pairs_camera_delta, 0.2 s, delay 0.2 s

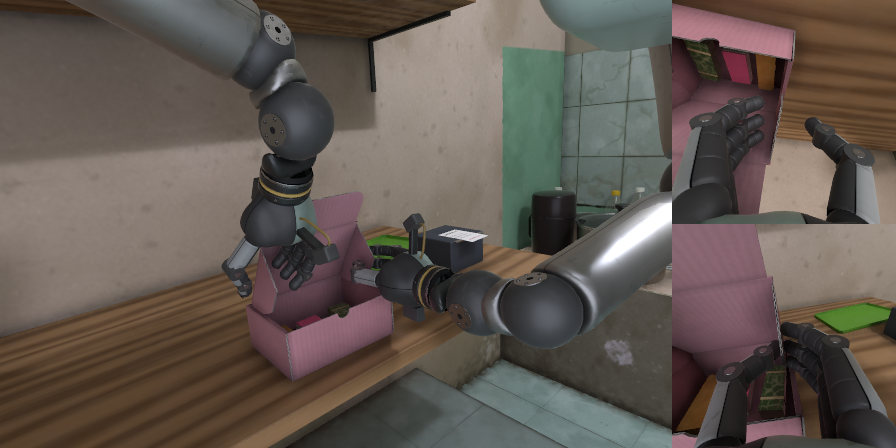R 49 69 677, -52 -11 84, 85 -14 51, 0, tips 0 -10 144, 23 5 145, 0 5 147, -23 7 146. L -94 73 552, -23 76 61, -75 26 -61, 47, tips 0 34 145, 23 -31 146, 0 -31 146, -23 -31 146. Base. Camera 332, -9 -97 -22

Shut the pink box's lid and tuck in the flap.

R: position x=+0 y=+1 z=+0 rotation rx=-0.3 ry=+0.0 rz=+0.3 thumb thumb_x=+0 thumb_y=+8 thumb_z=-4 index index_x=+0 index_y=-3 index_z=-1 middle middle_x=+0 middle_y=-6 middle_z=-3 ring ring_x=+0 ring_y=-5 ring_z=-2 | L: position x=+36 y=-71 z=-38 rotation rx=-6.4 ry=+21.4 rz=+6.8 grip=+10 thumb thumb_x=+0 thumb_y=+4 thumb_z=+0 index index_x=+0 index_y=-5 index_z=+0 middle middle_x=+0 middle_y=-5 middle_z=+0 ring ring_x=+0 ring_y=-5 ring_z=+1 | base forward=+0 left=+0 turn_left=+0.0
